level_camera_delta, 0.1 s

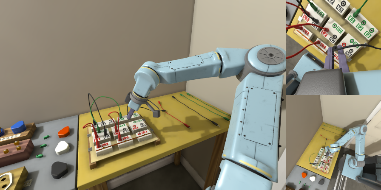R -66 300 465, -43 89 12, 27 0 96, 10. Camera 426, -2 41 91, 100 4 0

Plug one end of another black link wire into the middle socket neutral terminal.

R479524505503492513490
